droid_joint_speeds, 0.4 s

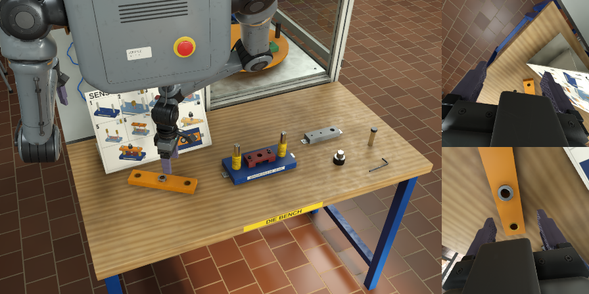R joints 33 20 -94 88 -56 -51 82, 228 -49 97, 0 -1 -100, 88 -48 0, 72. L joints -6 10 -3 115 29 -110 17, 380 300 293, 0 0 -100, 63 -77 0, 94. Torso joints 763. Base. Camera -938 119 1144, 73 -22 -64, -29 -96 0

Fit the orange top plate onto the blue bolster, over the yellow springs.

[-0.05, -0.26, -0.07, -0.41, 0.24, 0.08, -0.20, 0.24, 0.00, 0.00, 0.00, 0.00, 0.00, 0.00, 0.00, 0.00, 0.000, 0.000, 0.000, 0.000]
